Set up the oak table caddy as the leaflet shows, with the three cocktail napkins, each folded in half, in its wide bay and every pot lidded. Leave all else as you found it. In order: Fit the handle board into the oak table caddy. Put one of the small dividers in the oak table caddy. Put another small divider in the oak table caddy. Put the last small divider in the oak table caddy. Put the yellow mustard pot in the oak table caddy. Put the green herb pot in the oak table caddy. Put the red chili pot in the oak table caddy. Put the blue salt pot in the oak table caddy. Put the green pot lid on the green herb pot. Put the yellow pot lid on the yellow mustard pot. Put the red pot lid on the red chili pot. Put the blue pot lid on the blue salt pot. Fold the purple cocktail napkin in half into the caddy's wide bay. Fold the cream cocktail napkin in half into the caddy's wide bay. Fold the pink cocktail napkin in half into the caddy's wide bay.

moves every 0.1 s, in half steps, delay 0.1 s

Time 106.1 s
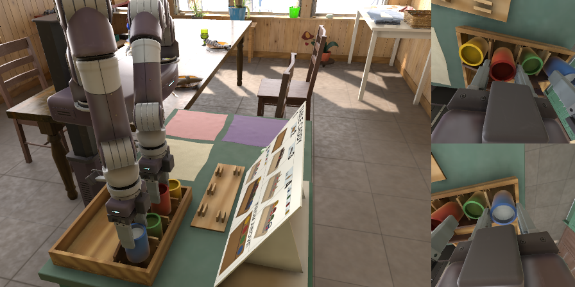C531 R455643384500600500476500403056e447518403 L464642422500600500476500403055e459536472

R498508502 L500508502
R498508502 L498508502
R499508504 L498510502
R501508504 L499510504
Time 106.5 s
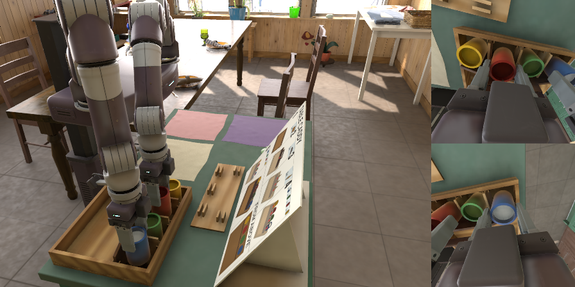C531 R455645384500600500476500403056e447520402 L464645422500600500476500403055e459538471

R500506502 L499508504
R498506502 L498508502
R498508502 L498508502
R498508502 L498508502
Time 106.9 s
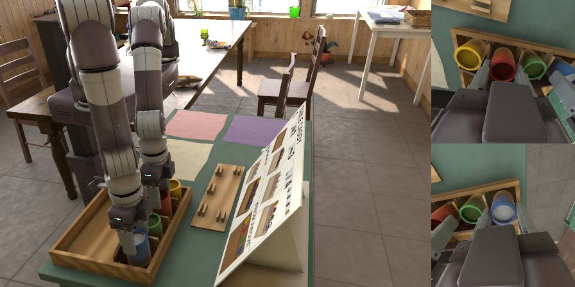C531 R455647384500600500476500403056e447522401 L464647422500600501476501403055e459540471

R498508502 L498508502
R498508502 L499508504
R498508502 L499508504
R499508504 L498508502
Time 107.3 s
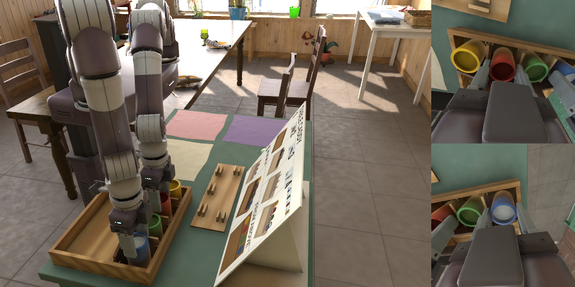C531 R455650384500600500476500403056e448524400 L464650422500600500476500403055e459542470

R499508504 L498510502
R500506502 L498508502
R500504502 L501506504
R498496502 L498494502
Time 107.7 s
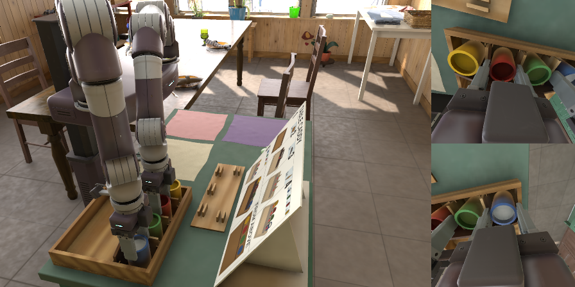C531 R455652385500600500476500403056e448526399 L464652422500600501476501403055e459545470

hold
L500496500
hold
hold
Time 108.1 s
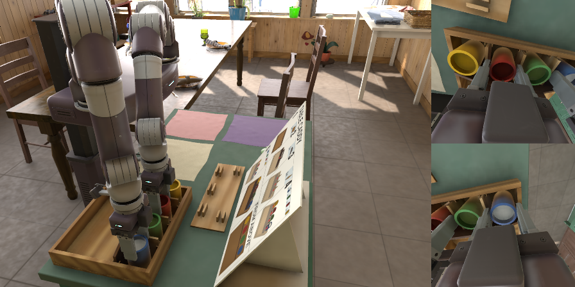C531 R455652384500600500476500403056e448526399 L464652422500600500476501403055e459544470

L499496504
hold
R500498502500500500510 L498498502500500500510
R500498502500500500507 L498498502500500500508
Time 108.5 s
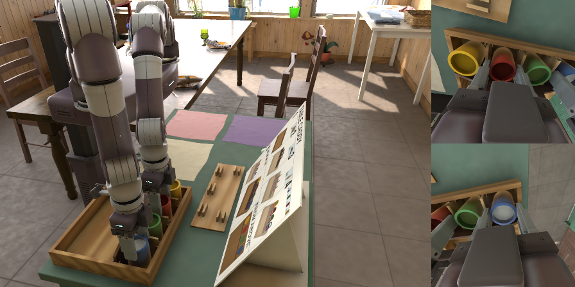C531 R455652385500600500476500403056e448526399 L464652422500600500476500403055e460544470

hold
hold
hold
hold
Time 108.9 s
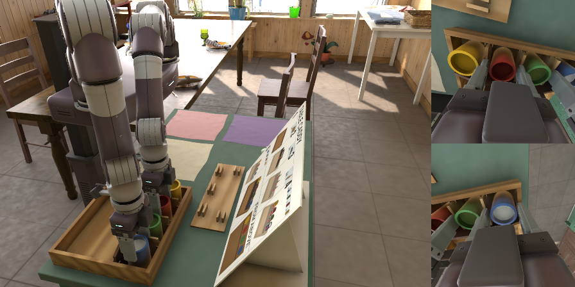C531 R455652384500600500476500403063e448526399 L464652422500600500476500403063e459544470

R498494502 L500492502
R500486502 L500482502
R500468502 L503458504498500500500
R503450504 L505436507
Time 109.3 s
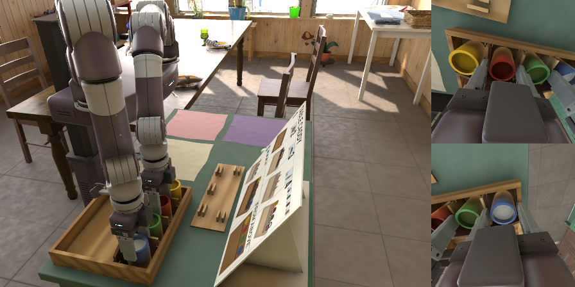C531 R455651384500600500476500403063e448525399 L464651422500600500476500403063e460543470

R508436511 L516428520
R518434519500500500497 L529438538500500500496
R533446535 L547458557
R545464549502500502496 L560478573
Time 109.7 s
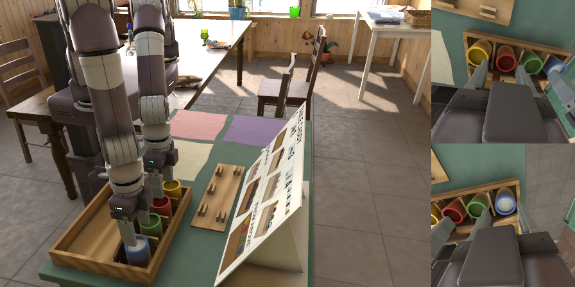C531 R457639386500600499476500403060e447515406 L467637425500600499476499403059e462530475

R555480559 L567490582
R561488566500500500497 L568492585502500498496
R562490572 L566492586
R562490574 L566492584
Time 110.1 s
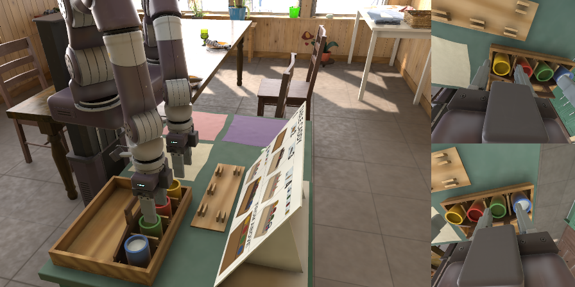C531 R470633399499600499476499403053e457509418 L482634443500600499476499403055e472519484

R560492575502498498500 L566494584
R560496575502496498497 L568494585502500500495
R556502575502494498500 L568494585
R550508578502490500500 L568496585
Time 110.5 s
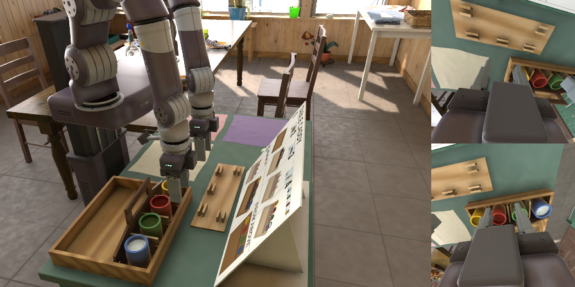C531 R481632412499600499477499403050e463508426 L494633458500600499476499403050e479515491

R548510579502488500500 L566502586502498498500
R549510581502488498500 L564506584502496498500
R549510581502488498500 L566510584500496498500
R547512579502488498500 L566512586500494498500
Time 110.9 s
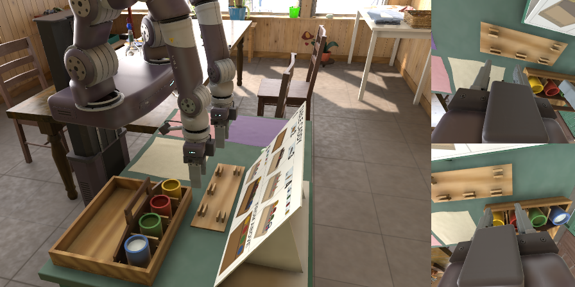C531 R491634428499600500484500401050e471510436 L508633475500600499477499403050e489513500

R547512579502488500500 L566514586502494498500
R549512581502490500500 L568514585502494498497
R549512581500490500500 L568514587502494500497
R547510579500488498497 L566514586502494500500
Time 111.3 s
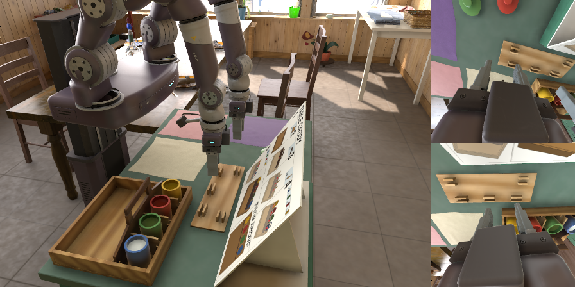C531 R501637444499600500493500400050e478513448 L522636492500600498481498402047e500514510

R547510581502488498500 L566514586502494498500
R548512579502488498500 L566514584502494498500
R547512579502488500500 L565514582502494498500
R547512579502488500500 L566514584502494498500
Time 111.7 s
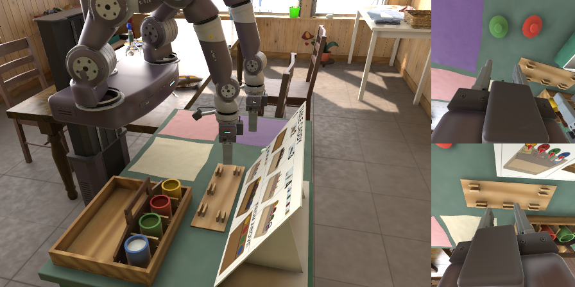C531 R512639460500600499501499400047e483518459 L536639510500600498485498401047e510518522

R548512579502488500500 L568514585502494500500
R548510579502488498500 L568514585502494500500
R548510579502488498500 L566514584502494498500
R549512581502486500500 L563512582502494498500
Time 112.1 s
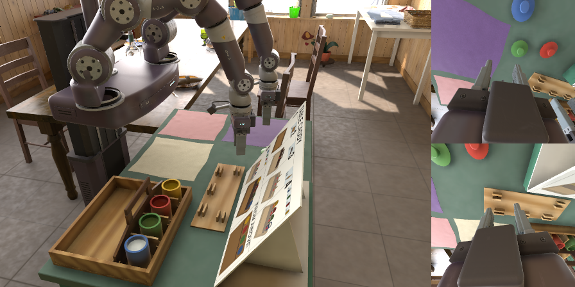C531 R522642477499600499509499400047e487524470 L550642527499600499490498401047e517523534

R549512581502488500500 L563512582502494498500
R548514577502488498500 L565514582502494498497
R549518571502490498500 L567516582502494500500
R550524564502492500500 L567516580502494500500
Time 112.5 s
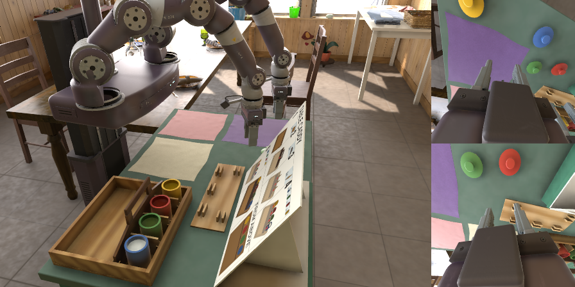C531 R532644494499600499518499402047e490532479 L564645544500600498494498400046e523530545

R553534558502494500500 L569526571502494498500
R553542549 L571536558
R547542538 L565542543
R537536528 L556540529
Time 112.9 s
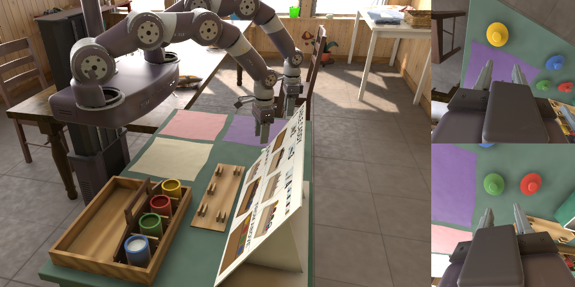C531 R543651506499600499523500403047e495548486 L579651559499600499498499400044e529544554

R521524517 L537528516
R508512509 L518514507
R500502502 L504504501
hold
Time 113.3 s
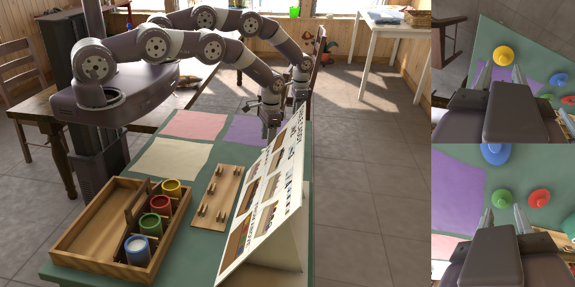C531 R549657511499600500523500403047e496560487 L587657563499600499498499400044e531558556

hold
hold
hold
hold
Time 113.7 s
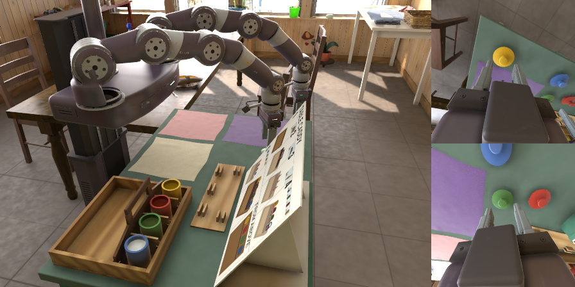C531 R549657511499600500523500403047e496561487 L588657563500600499498499400044e531559556

R495498495 L495498495
hold
hold
hold
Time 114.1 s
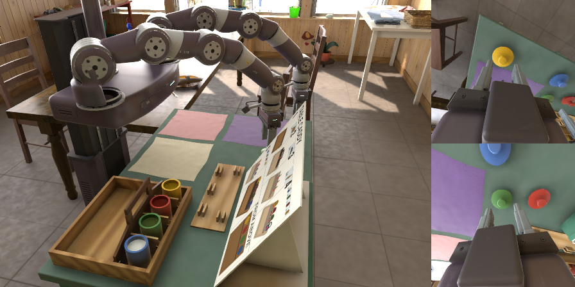C531 R549657510500600500523500403047e496560487 L587657563500600499498499400044e531558556

R496500499500500500497
R496502499 L498500498500500500497
R498508500500500498497 L498506498500500500497
R500516500500500498495 L500514498
R502524500500500500500 L502520500
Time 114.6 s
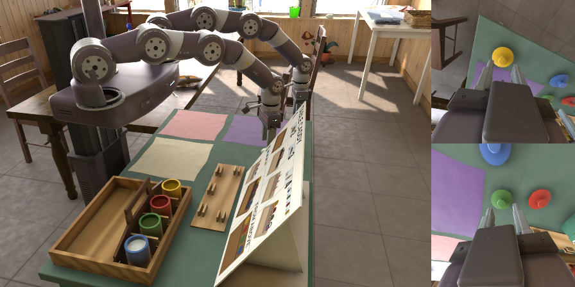C531 R549658510500600500523500403042e496561487 L588658563500600499498499400041e532559556

R502526500 L502524500500500500495
R500526502 L502522500
R500520502 L500516500
R500512500 L498510498
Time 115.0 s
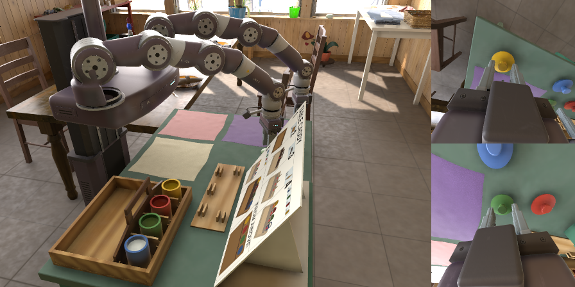C531 R550663511499600500523500403039e496569487 L589663563500600499498499400036e532566556

R498504498500500498497 L498504498
hold
hold
hold
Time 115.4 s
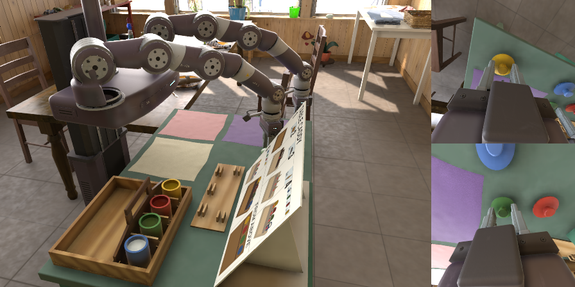C531 R550666511500600500523500403036e495572487 L589665563500600499498499400036e531569556

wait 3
L496496499
hold
L496496499
L496496499
hold
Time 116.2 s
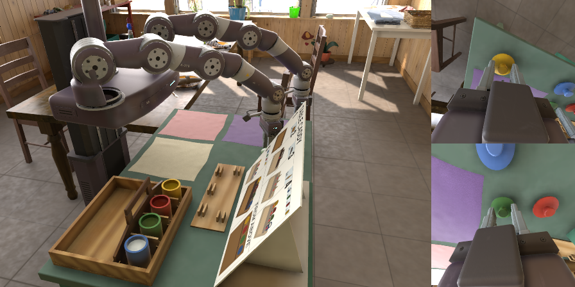C531 R550665511500600500523500403036e495572487 L589665563500600499498499400036e531568556

hold
R498498498500500500493 L496496499500500500493
hold
R496498499502500500493 L496496499502500500493
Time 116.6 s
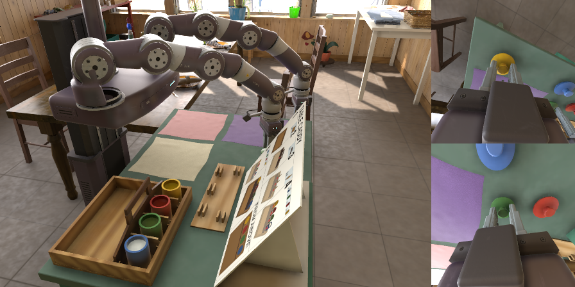C531 R550666511500600499523500403029e495572487 L589665563500600499498499400029e531568556

R496496499
R496496499500500500493 L498498498500500500493
hold
hold
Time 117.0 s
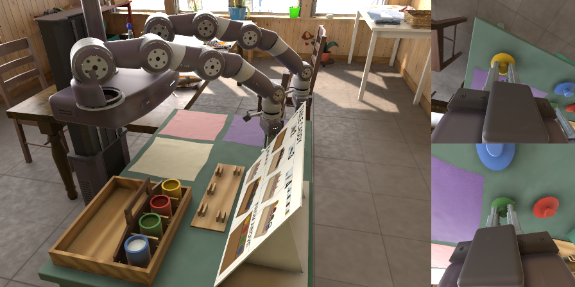C531 R550665511500600500523500403021e496572487 L589665563500600499498499400021e532568556

hold
R497498496500500500493 L498498498500500498493
R497498496500500500504 L498498498500500498504
hold
hold
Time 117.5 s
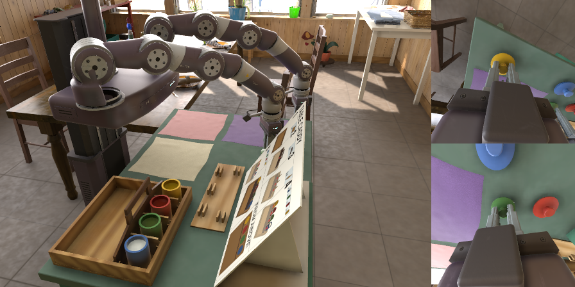C531 R550665511500600500523500403020e496572487 L589665563500600499498499400020e531568556

hold
hold
R496494499 L494492499
R494488499 L491484497
R489472496 L485464495500502500500
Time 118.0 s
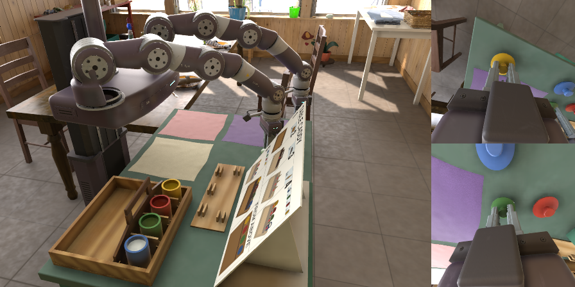C531 R550665511500600500523500403021e496572487 L588664563500600499498499400020e532567556

R484456491 L474444488500504500500
R472446481 L455436477500510502500
R460444470 L441438466500516502500
R452446460 L431444457500522500500
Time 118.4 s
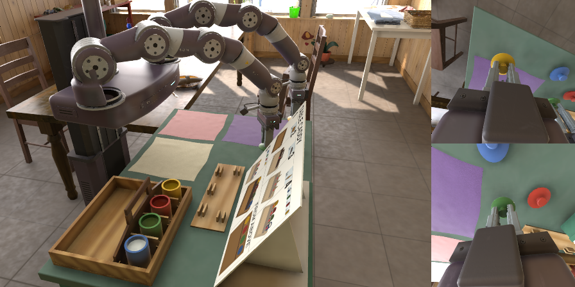C531 R546655508500600500523500403021e495553486 L581653559501600499491499400020e530547554

R447452453 L429448454500524500500
R447456451 L428450452500526502500
R447458451 L428454450500526502500
R445460451 L429462444500528502500
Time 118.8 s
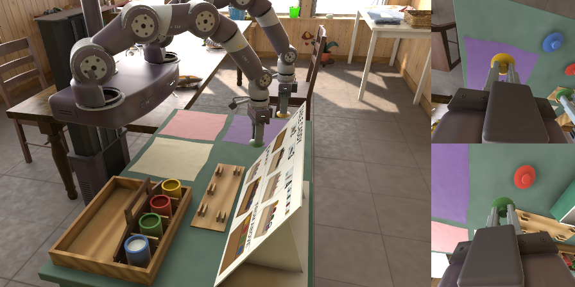C531 R536647499501600500523500403021e492540483 L568644550501600499475500403020e525533549

R446462449 L432472437500530502500
R448468446 L435480430500532502500
R451474440500498502500 L436486426500534502500
R452482435 L436490424500534502500
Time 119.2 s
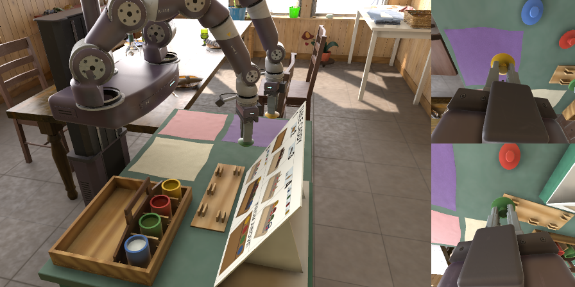C531 R526640488500600500523500403021e487526477 L554638537501600500455500411020e518522541

R454488433498498500500 L438490424498534500500
R453490431498496500500 L438490424498534500500
R453490431 L436490424498534500500
R453492431 L438490424500534500500
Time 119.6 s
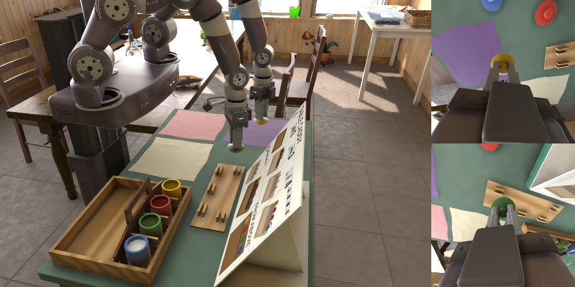C531 R516637474500600500525500403021e483519469 L542637522501600500434500425020e512517531

R453492431500498500500 L438490424500534500500
R453490431500496500500 L436490424500534502500
R451490429 L438490424498534502500
R453490429498498500500 L438490426498534500500
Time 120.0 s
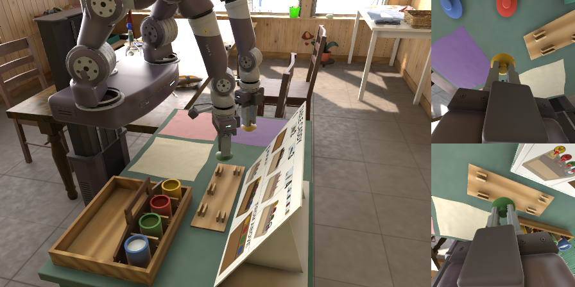C531 R507635460501600501527501404021e479514460 L529635506501600500418501443020e504514521

R453492431498496502500 L438490426498534500500
R453492431 L436490424500536502500
R454492433498498500500 L436490424500536502500
R456490433498498500500 L438490424498534500500
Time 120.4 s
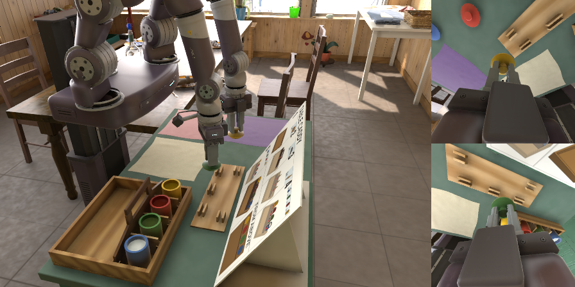C531 R497634446500600501529501404021e475511450 L516633491500600500406501465020e496512511

R456490433498496500500 L438490426498534500500
R456490433 L438490426498534500500
R454490433498498500500 L436492426498532502500
R454492433498498502500 L434492426498524502500
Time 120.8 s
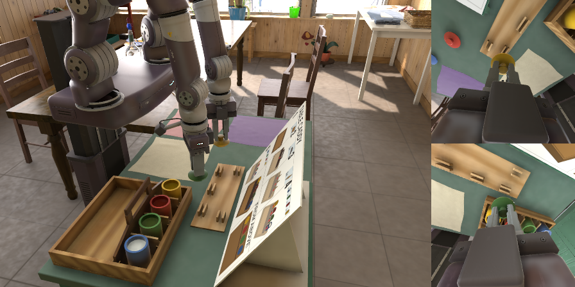C531 R487632430501600501531500405021e467507437 L502631474501600500400501492020e484511500

R454492433498498502500 L433494429498518500500
R450494436498498500500 L431498431
R445496441 L429500433498504502500
R439500444 L427502434
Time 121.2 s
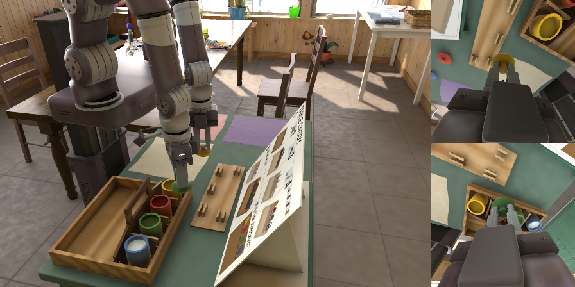C531 R476631416501600500532500405021e460506428 L488631459501600500400501500020e475513492

R438502446 L427502434
R438506450 L428502436
R444510457 L432506439
R454516470 L445514451
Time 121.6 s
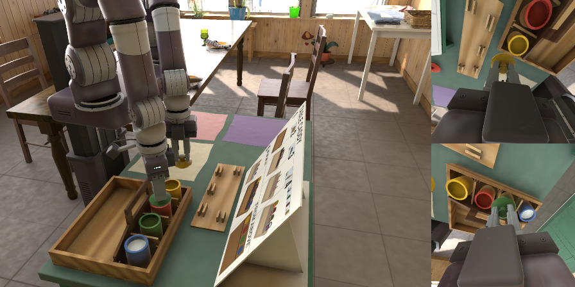C531 R465632407501600500532500405021e454506421 L476632447500600500400500500020e468516487

R466522480 L459522465
R482518491 L478520481
R494510499 L491512494
L498504500
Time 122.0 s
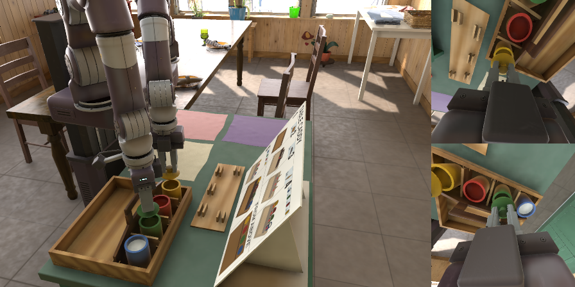C531 R459636403500600500532500405021e451510415 L469636440500600499400500500020e463522482

hold
hold
R498498500
hold
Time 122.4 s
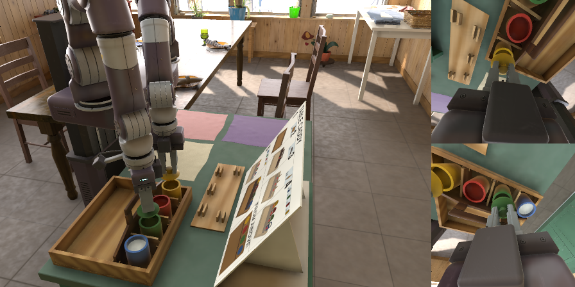C531 R459636403500600500532500405021e451510415 L469636440500600499400500500020e463522481

hold
R501498504 L501500504
R501498506 L501500506
L501500506
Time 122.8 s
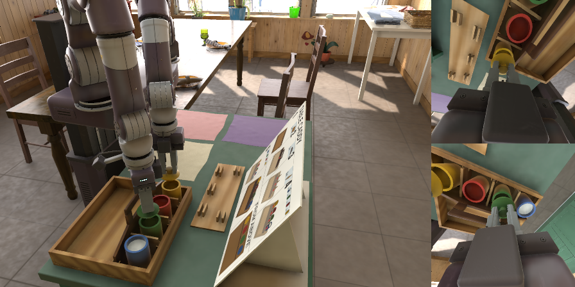C531 R459636403500600500532500405021e451510415 L469636440500600499400500500020e463522481

hold
hold
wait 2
R501500504 L498500502
R501504504 L498504502
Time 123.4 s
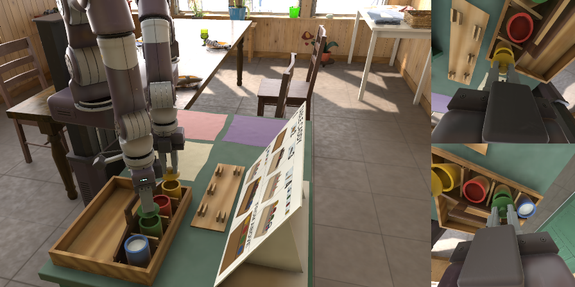C531 R460636403500600500532500405021e451510415 L469636441500600499400500500020e463522481

R498506502 L498508500
R498508502 L498510500
R498510502 L498510500
R499510504 L498508500
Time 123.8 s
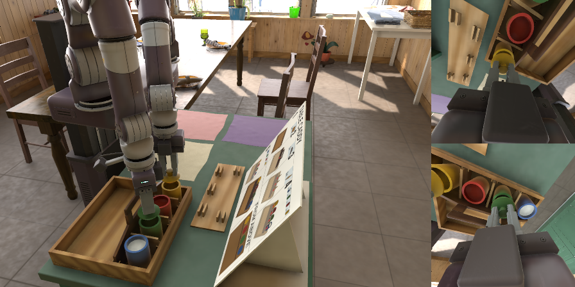C531 R460638403500600500532500405021e452512414 L469639440500600499400500500020e463524481

R498510502e498512500 L498508502e499504496
R498508502e496514503 L498510502e500506490
R498508502e500512500 L498510502
R498508502e500512500 L500508502e499504494
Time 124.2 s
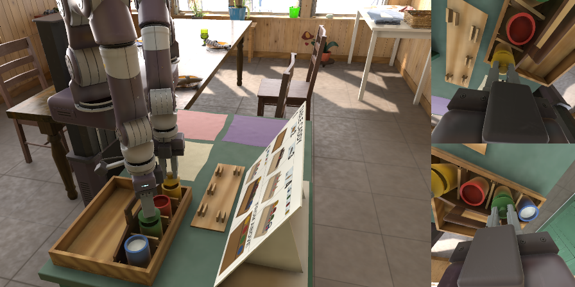C531 R460641403500600500532500405021e452514414 L469641440500600499400500500020e463525479

R499510504e500512500 L500510502e501508494
R500508502 L500508502
R500508502 L499510504
R500508502 L498510502
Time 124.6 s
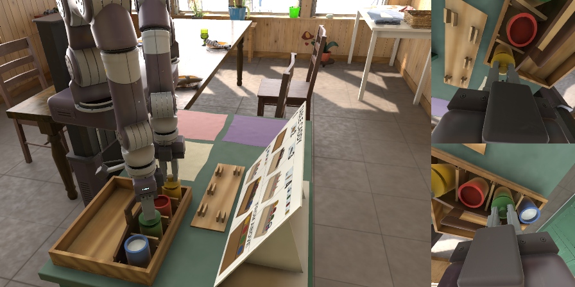C531 R460643403500600500532500405021e452516414 L469643440500600499400500500020e463527478

R498510502 L498508502
R498510502 L498508502
R498508502 L498510502
R498506502 L500508502
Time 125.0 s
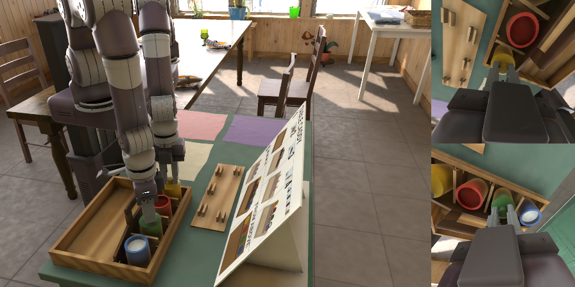C531 R459646403500600500532500405021e453519413 L469645440500600499400500500021e463529477

R498498502 L498498502
hold
R500498502
hold
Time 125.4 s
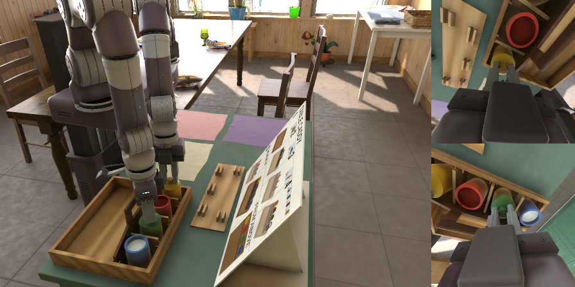C531 R459646403500600500532500405020e453519412 L469645440500600499400500500021e463529477

L501498504
hold
R498498502500500500511 L500498502500500500511
hold
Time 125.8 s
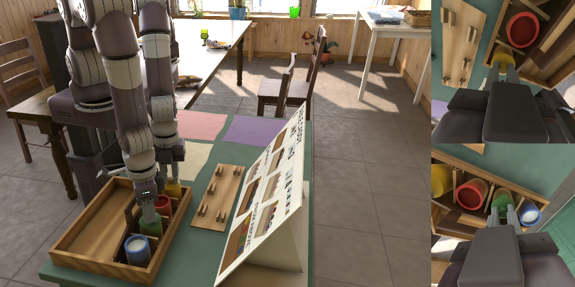C531 R459646403500600500532500405032e453519413 L469645440500600499400500500032e463529477

hold
hold
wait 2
R500492502 L498492502
R501482504 L498482502
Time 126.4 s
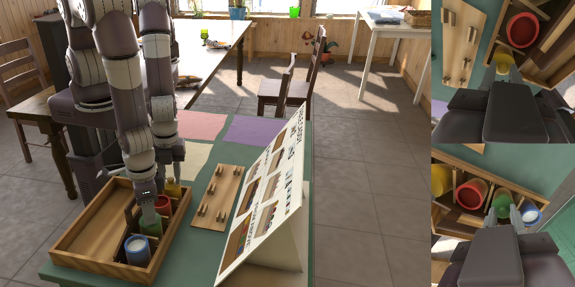C531 R459645403500600500532500405031e453519412 L469645440500600499400500500031e463529477

R505458505 L503458506
R512438508500502500500 L508438511502500500500
R528436521500506502500 L523438526
R547450538500512502500 L539452546
